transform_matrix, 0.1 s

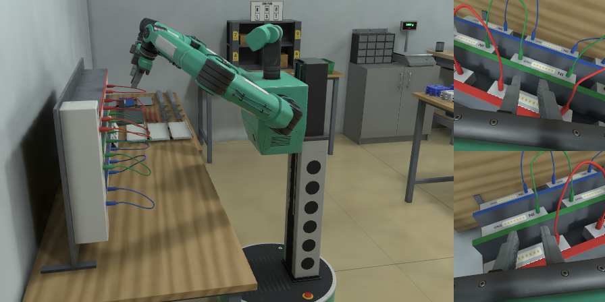R 620 -178 450, 40 23 -88, -2 97 25, 32. L 618 66 454, 42 -24 -88, 0 96 -26, 24. Base. Camera 622 1911 822, -18 -92 -33, -98 19 0
right matrix: -0.915 -0.021 0.404 0.620 0.081 0.969 0.233 -0.178 -0.396 0.246 -0.885 0.450; gripper: 0.032
left matrix: -0.908 0.005 0.418 0.618 -0.106 0.964 -0.242 0.066 -0.404 -0.264 -0.876 0.454; gripper: 0.024
base: 0.000 0.000 0.000

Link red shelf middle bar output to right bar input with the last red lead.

right matrix: -0.912 -0.013 0.409 0.570 0.050 0.988 0.143 -0.199 -0.406 0.151 -0.901 0.457; gripper: 0.072
left matrix: -0.906 -0.003 0.424 0.569 -0.077 0.985 -0.157 0.103 -0.417 -0.175 -0.892 0.463; gripper: 0.064
